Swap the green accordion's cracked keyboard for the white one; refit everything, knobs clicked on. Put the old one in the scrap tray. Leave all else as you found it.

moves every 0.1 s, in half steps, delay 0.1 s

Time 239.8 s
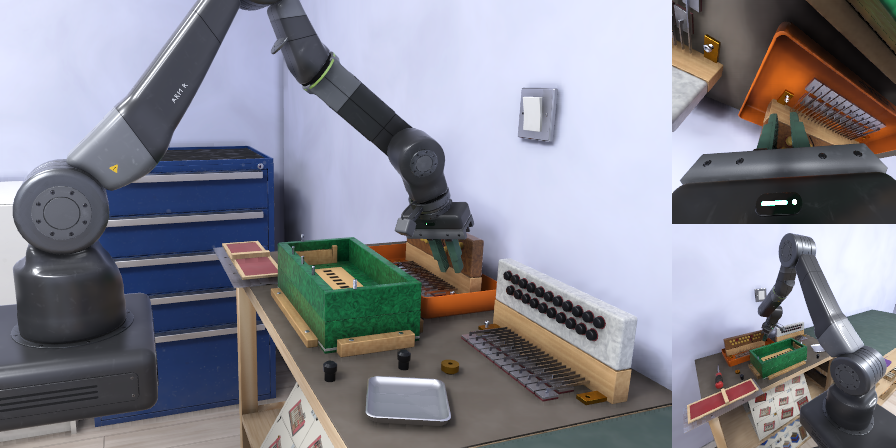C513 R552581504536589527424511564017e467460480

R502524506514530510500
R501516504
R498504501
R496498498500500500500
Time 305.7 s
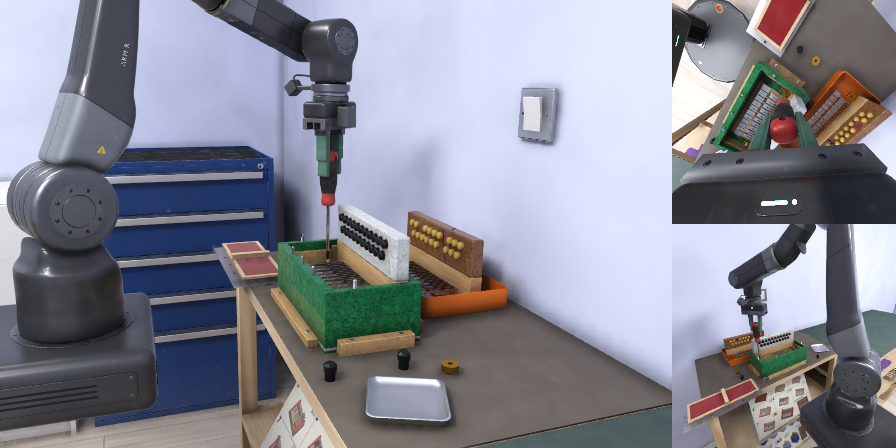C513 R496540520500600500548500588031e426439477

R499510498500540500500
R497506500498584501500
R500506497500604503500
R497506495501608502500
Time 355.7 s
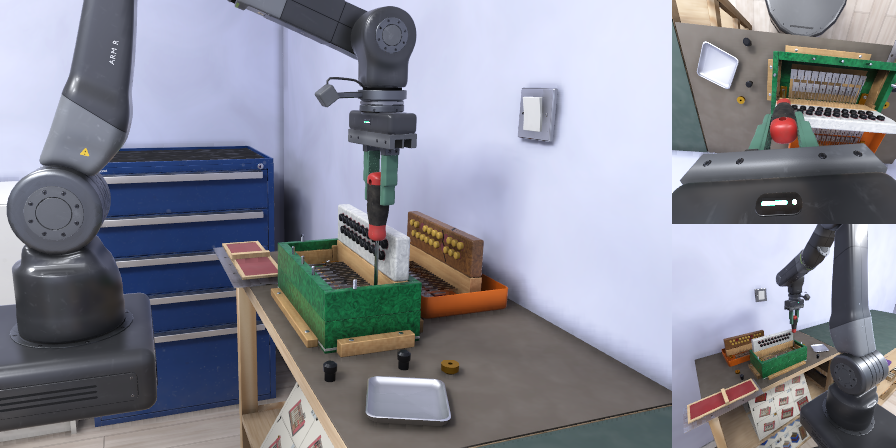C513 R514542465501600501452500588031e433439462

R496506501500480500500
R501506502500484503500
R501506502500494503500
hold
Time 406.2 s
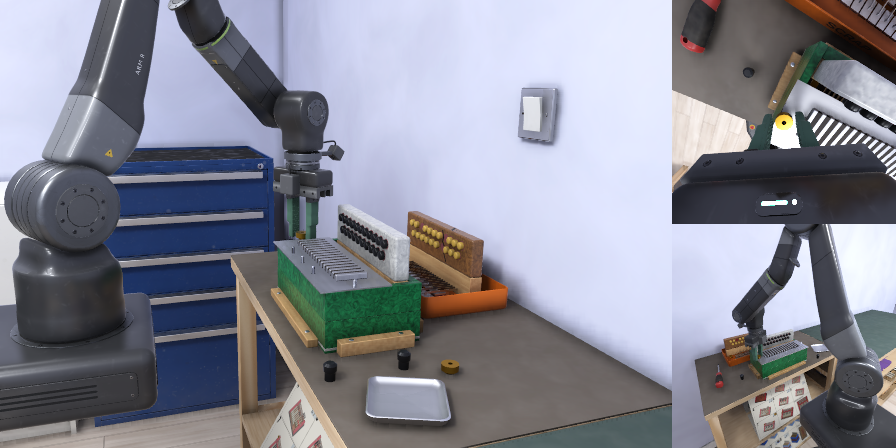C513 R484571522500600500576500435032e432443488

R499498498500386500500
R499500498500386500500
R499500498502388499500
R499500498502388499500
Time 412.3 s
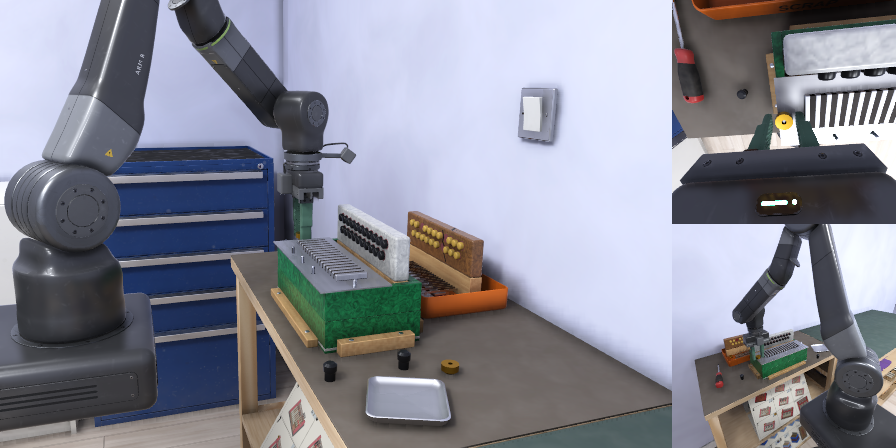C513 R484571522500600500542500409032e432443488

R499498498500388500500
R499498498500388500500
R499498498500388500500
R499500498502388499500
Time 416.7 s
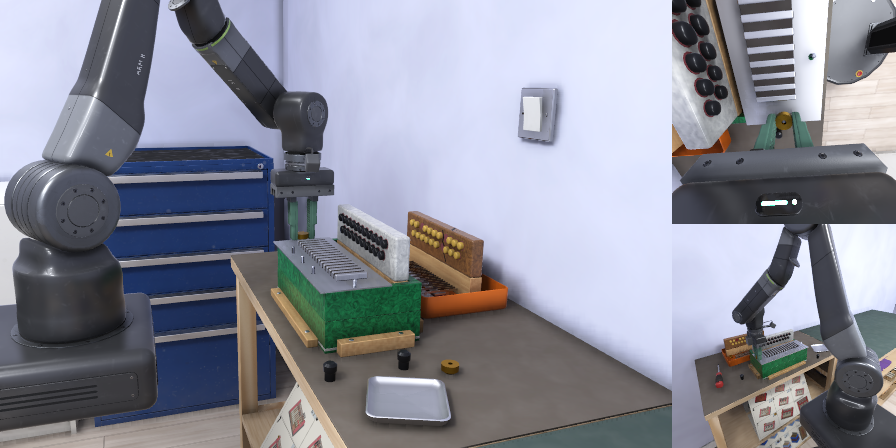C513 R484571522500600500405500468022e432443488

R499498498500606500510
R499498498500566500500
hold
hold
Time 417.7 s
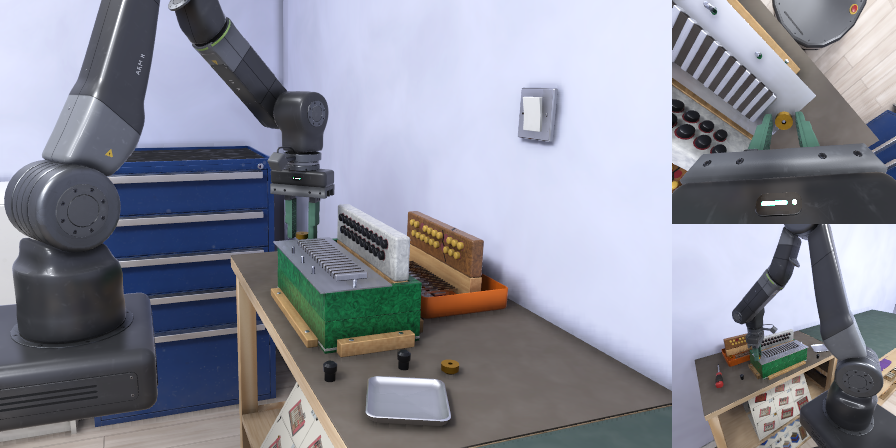C513 R484571522500600500406500534032e432443488

R499498498500388500500
R499498498500388500500
R499498498500388500500
R499500498501388502500
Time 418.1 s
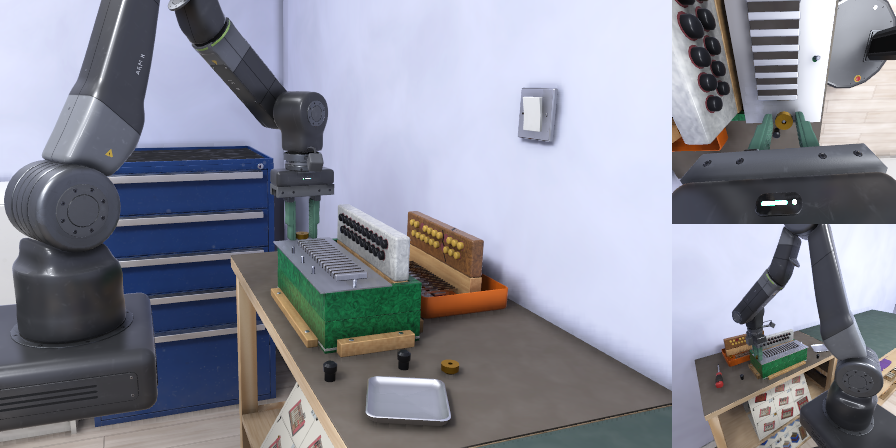C513 R484571522500600500412500452032e432443488

R499500498501386502500
R500498497500386500500
R499498498502388499500
R499498498500388500500
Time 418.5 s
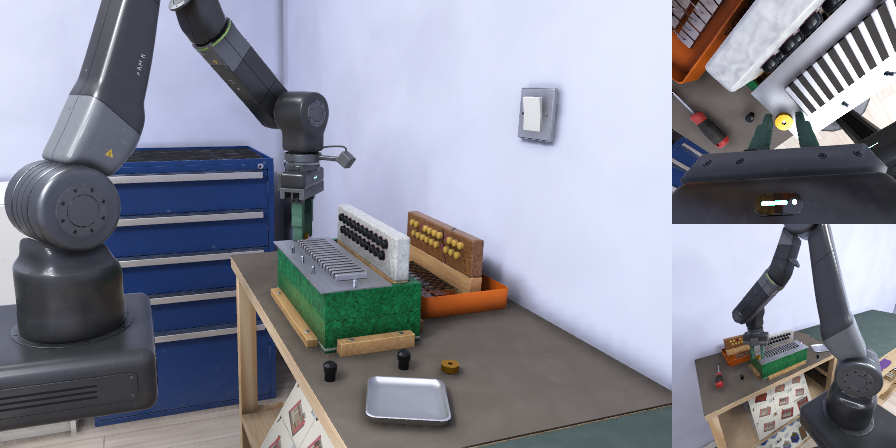C513 R484571521500600500479500402032e432443488

R499498498500386500500
R499500498500386500500
R499500498500388500500
R499498498500388500500
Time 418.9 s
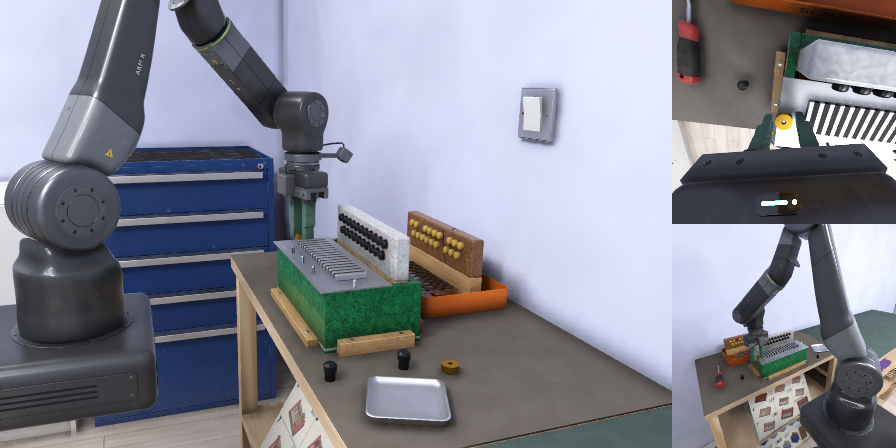C513 R484571521500600500561500420032e432443488

R499498498500388500500
R499500498500386500500
R499500498500386500500
R499498498502388499500
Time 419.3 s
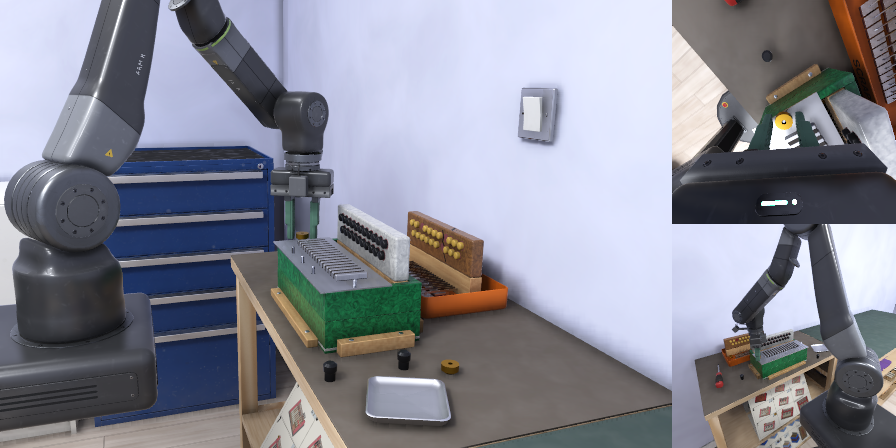C513 R484571521500600500600500494032e432443488

R499498498502388499500
R499498498500386500500
R499500498500386500500
R499500498500388500500
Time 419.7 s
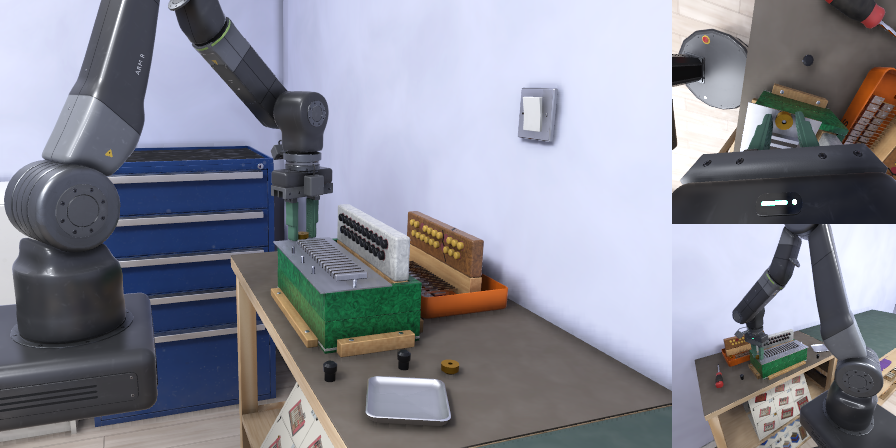C513 R484571522500600500569500572032e432443488

R499498498500388500500
R499498498500386500500
R499498498502386499500
R499500498502396499468
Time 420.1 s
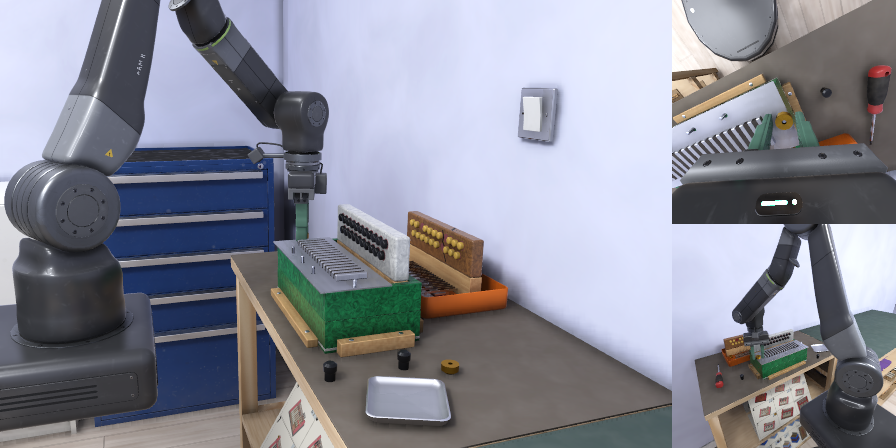C513 R484571521500600500490500600032e432443488

R499500498500436500500
R499498498500478500500
hold
R500498500500508500500
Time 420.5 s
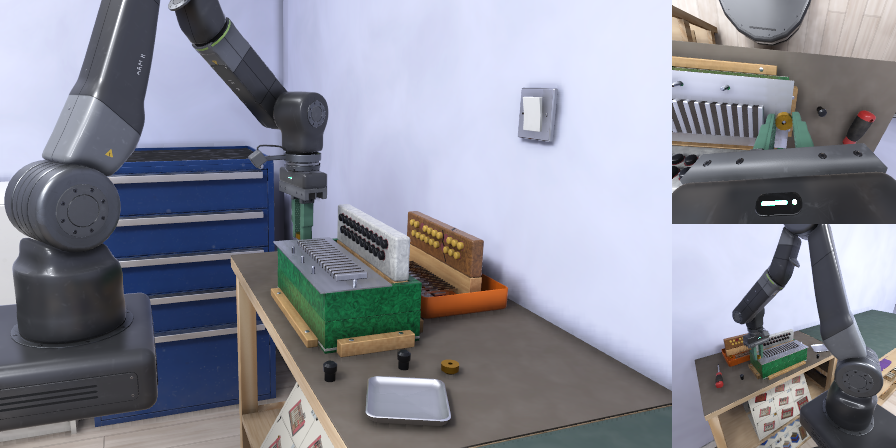C513 R484571521500600500453500588023e432443488

R500498500500548500500
R499498498500590500500
R499498498500610500500
R499498498500612500500
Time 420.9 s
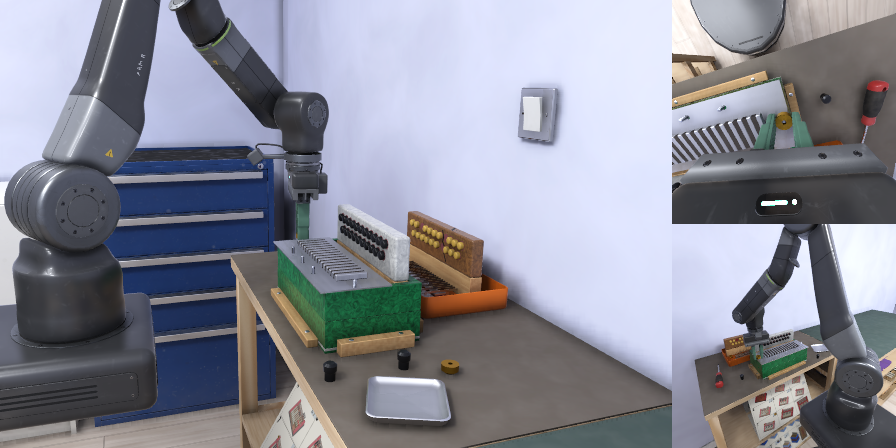C513 R484571522500600500497500600022e432444488

R499498498500612500500
R499498498500614500500
R499498498500614500500
R499498498500612500500
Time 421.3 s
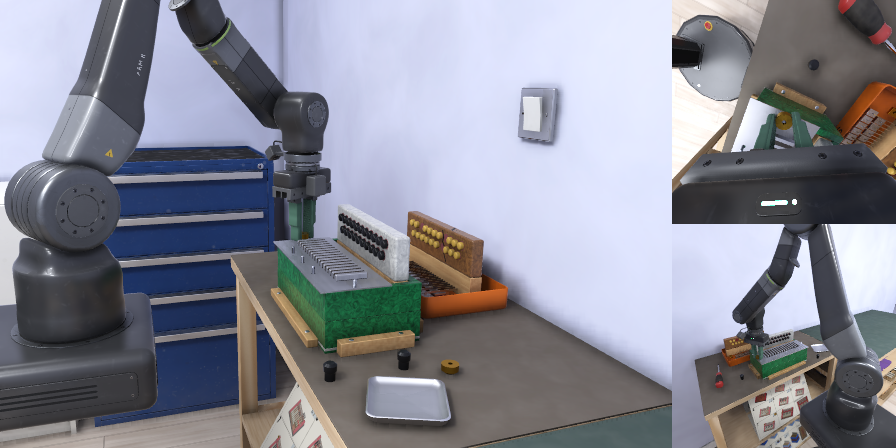C513 R484571522500600500566500575022e432443488

R499498498500612500500
R499498498500614500500
R499498498500614500500
R499498498500614500500
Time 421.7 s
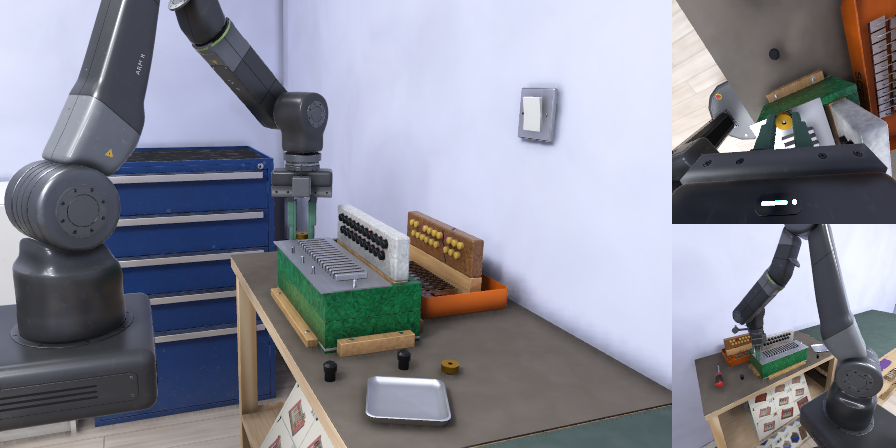C513 R484571522500600500600500499022e432443488

R499498498500612500500
R499498498500612500500
R499498498500614500500
R499498498500614500500
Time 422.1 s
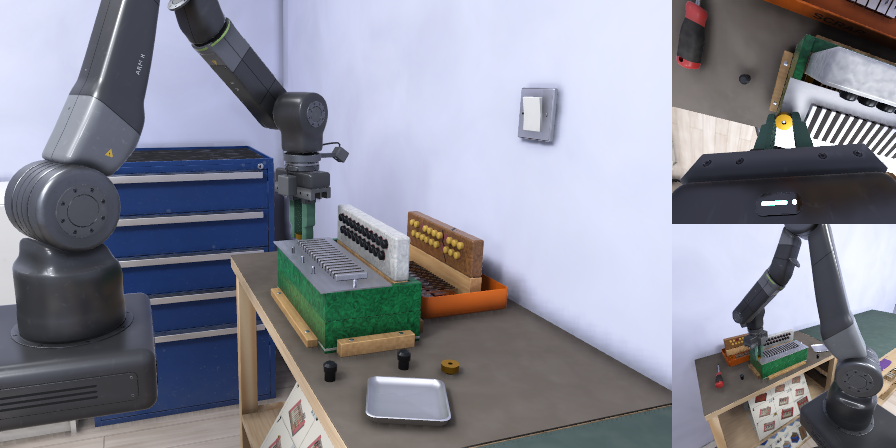C513 R484571522500600500555500417022e432443488

R499498498500612500500
R499498498501612502500
R499498498501614502500
R499498498500614500500
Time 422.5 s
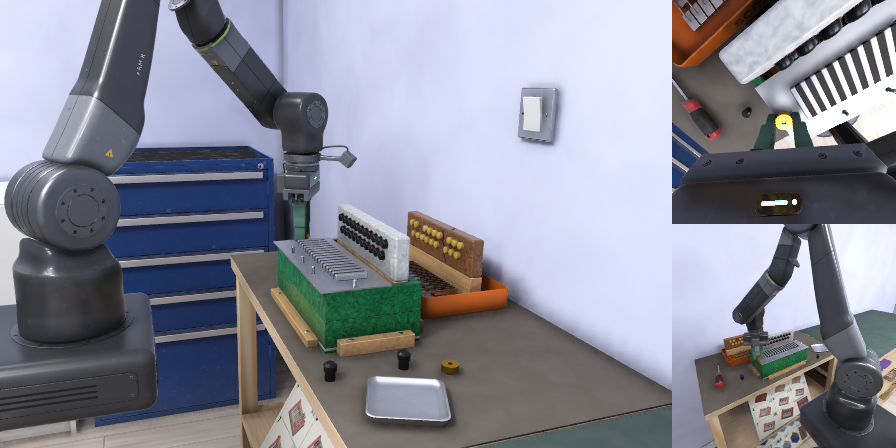C513 R484571522500600500473500404022e432443488

R499498498500612500500
R499498498500612500500
R499498498500614500500
R499498498500614500500
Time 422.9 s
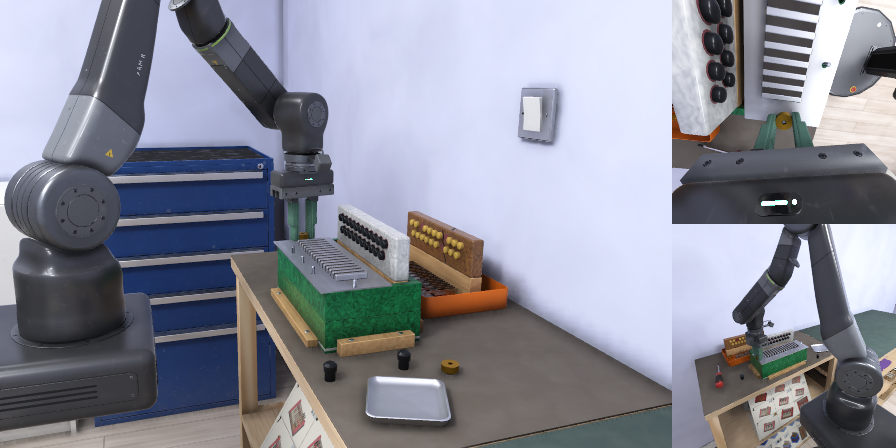C513 R484571522500600500409500458022e432444488

R499498498500614500500
R499498498500606500510
R499498498500564500500
R499498498500522500500
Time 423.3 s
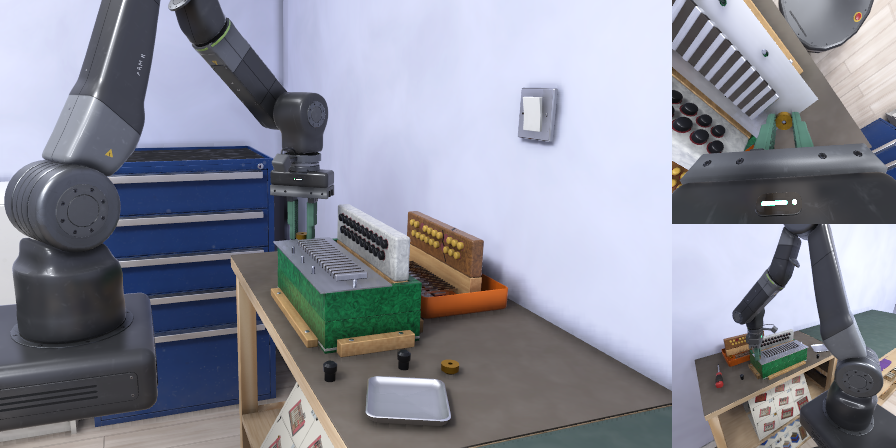C513 R484571522500600500406500535022e432444488

hold
hold
hold
R499500498500452500500
R499500498500404500500
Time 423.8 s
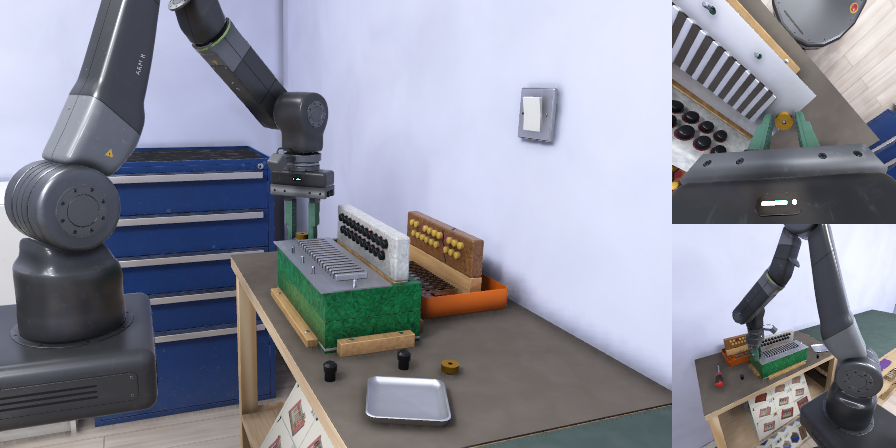C513 R484571522500600500408500539032e432443488

R499498498500388500500
R499498498500388500500
R499498498500386500500
R499500498500386500500
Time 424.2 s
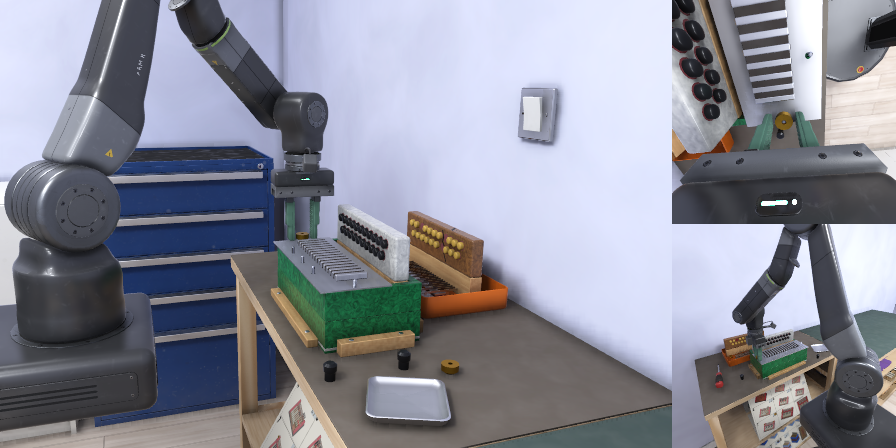C513 R484571522500600500407500462032e432443488

R499500498500388500500
R499498498500388500500
R499498498500386500500
R499498498500386500500
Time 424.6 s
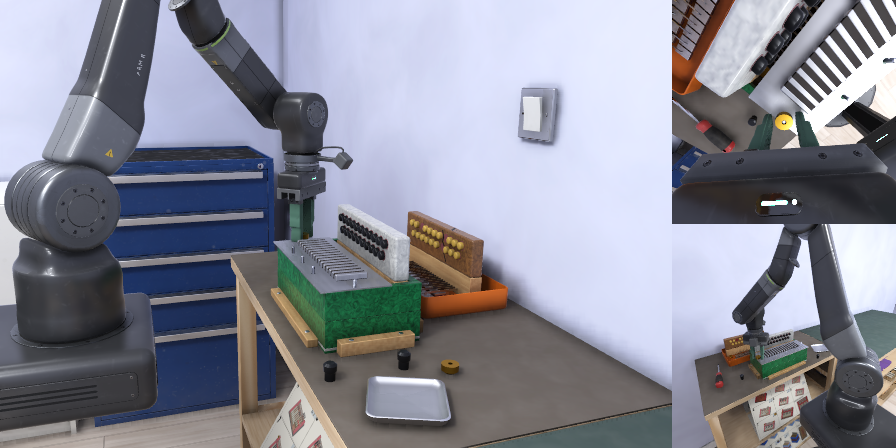C513 R484571522500600500468500405032e432443488

R499500498500388500500
R499500498500388500500
R499498498500386500500
R499498498500386500500
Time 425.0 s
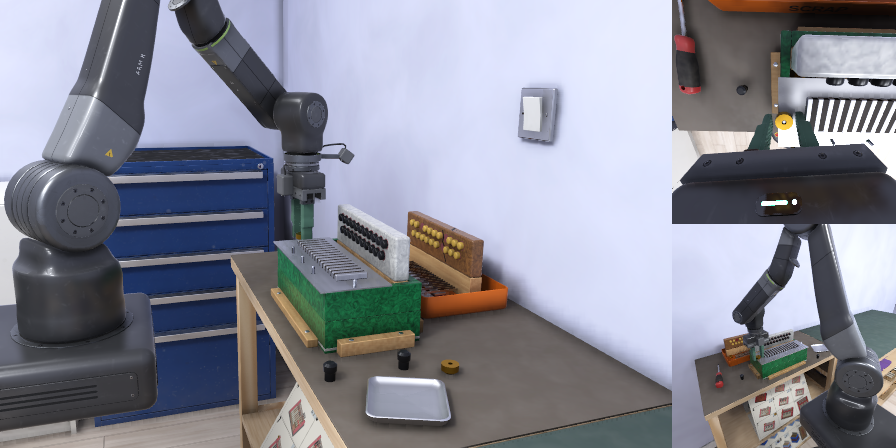C513 R484571522500600500551500414032e432444488

R499498498500388500500
R500500497500388500500
R500500497500388500500
R499498498500388500500
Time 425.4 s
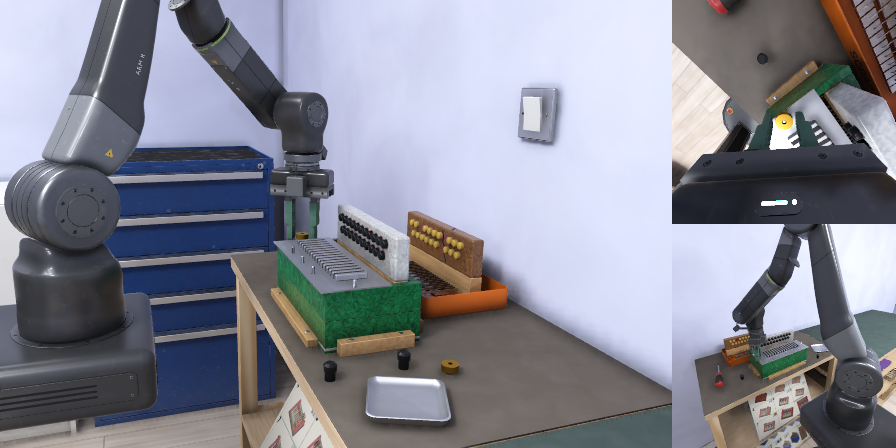C513 R484571521500600500599500483032e432444488

R499498498500386500500
R499498498500386500500
R499500498502388499500
R500500500502388499500
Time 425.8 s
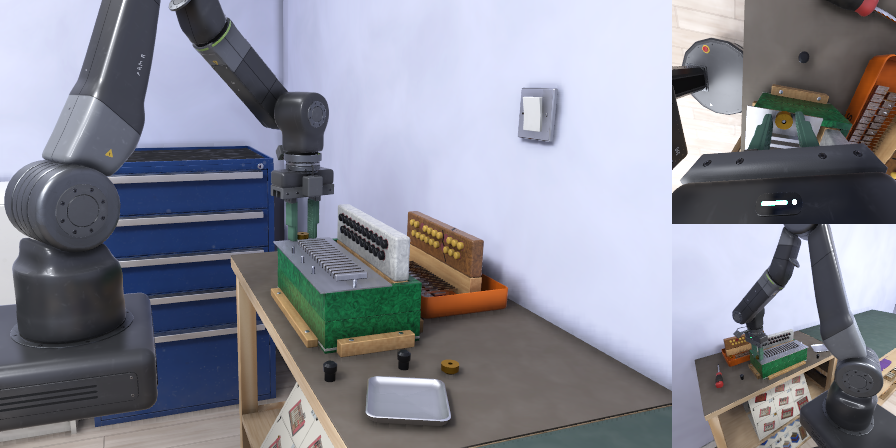C513 R484571521500600500577500564032e432444488

R499498498500386500500
R499498498500386500500
R499498498500388500500
R499500498500396500468
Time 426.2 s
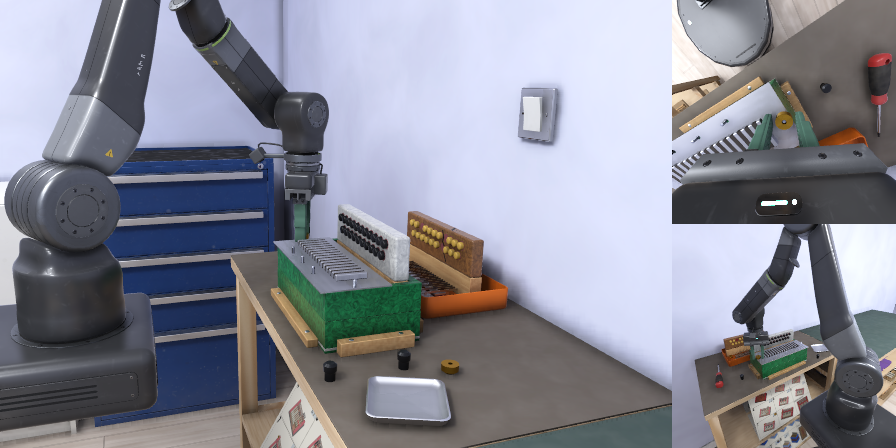C513 R484571521500600500501500600032e432444488

R499500498502434499500
hold
R499498498500496500500
hold
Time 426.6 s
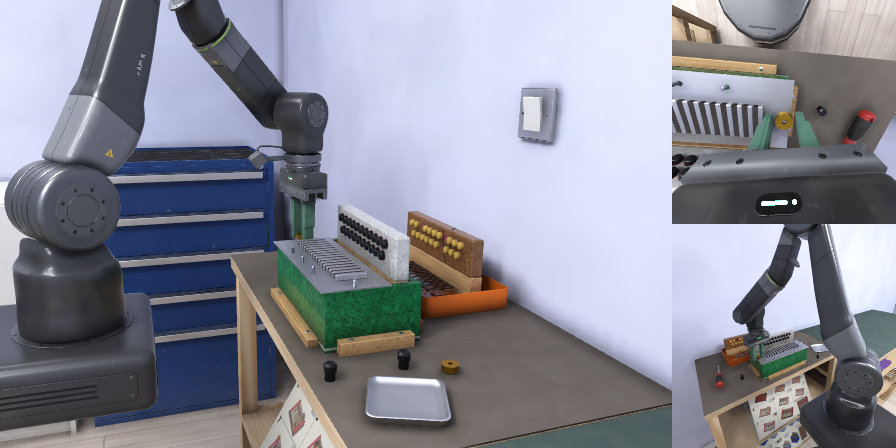C513 R484571521500600500453500588026e432443488

hold
R499498498500510500500
R499498498500550500500
R499498498500592500500
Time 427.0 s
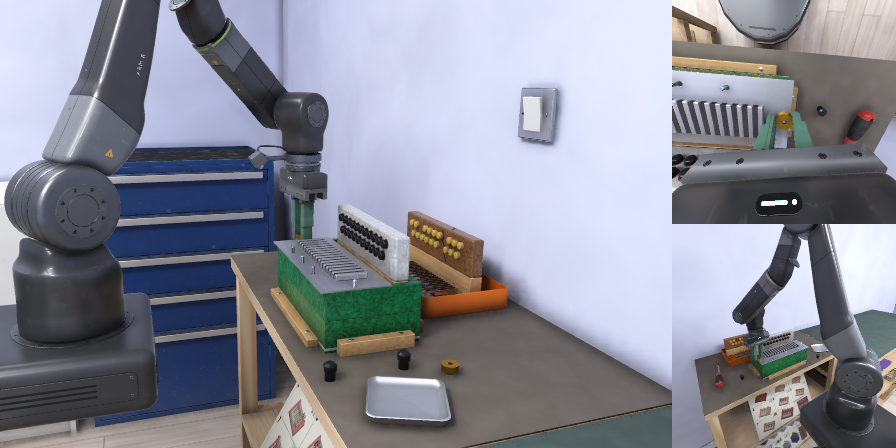C513 R484571522500600500455500589022e432444488

R499498498500610500500
R499498498500614500500
R499498498500614500500
R499498498500614500500
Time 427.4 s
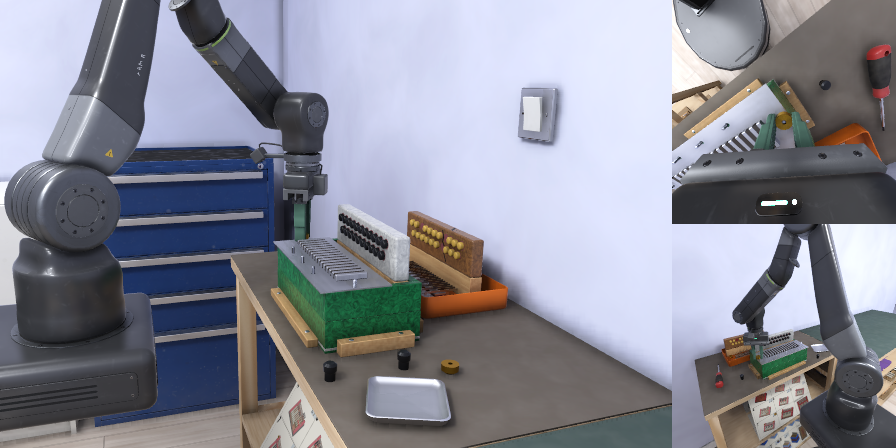C513 R484571521500600500530500595022e432444488

R499498498500614500500
R499498498500614500500
R499498498500616500500
R499498498500608500500
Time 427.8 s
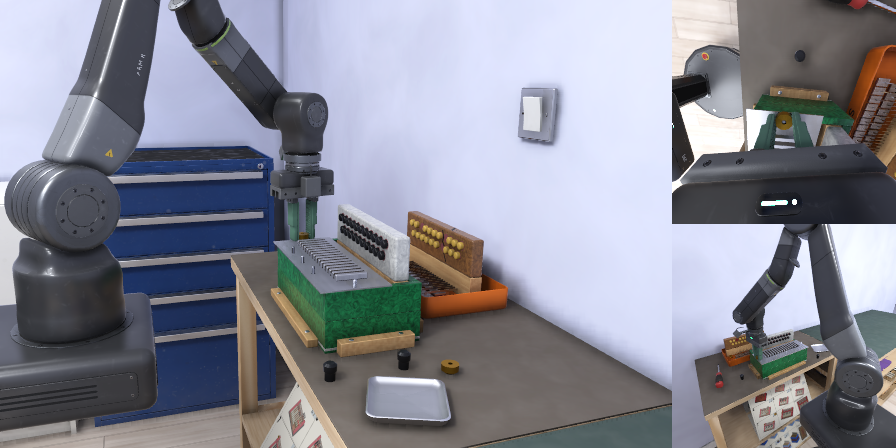C513 R484571521500600500592500539022e432443488

R499498498500566500500
R499498498500522500500
hold
hold
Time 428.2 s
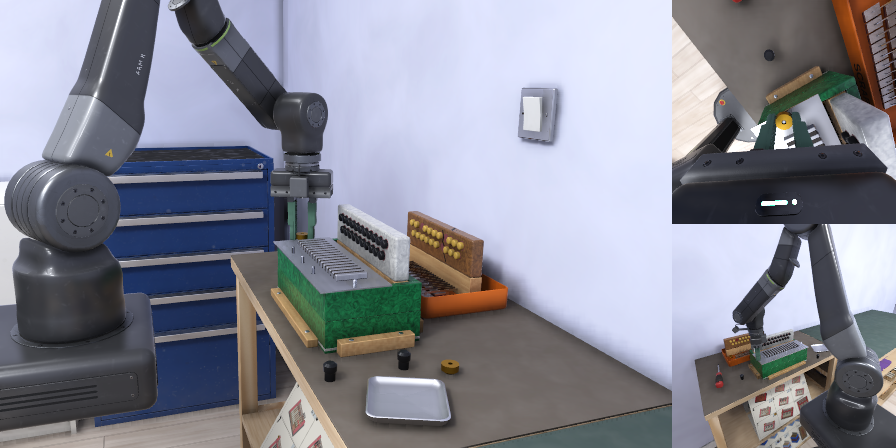C513 R484571521500600500599500488022e432443488

R499498498500530500500
R499498498500560500500
R499498498500570500500
R499498498500570500500
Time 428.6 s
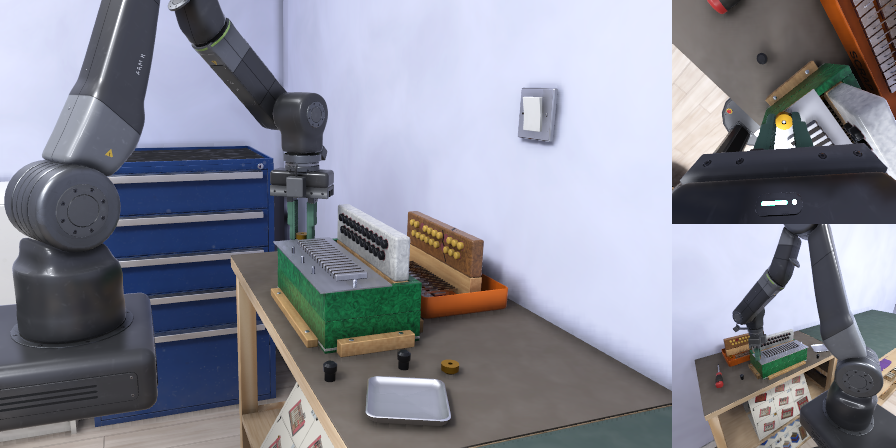C513 R484571521500600500594500466022e432443488

R499498498501570502500
R499498498501570502500
R499498498500570500500
R499498498500570500500
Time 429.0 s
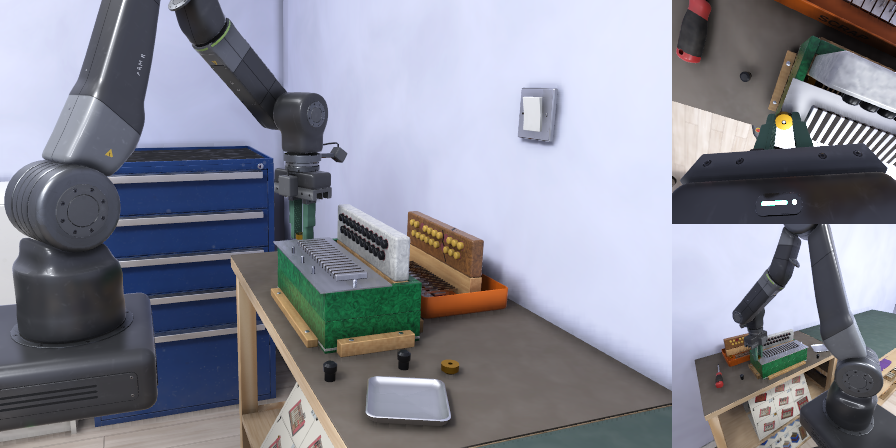C513 R484571521500600500564500423022e432444488

R499498498500570500500
R499498498500568500500
R499498498500552500500
R499498498500534500500
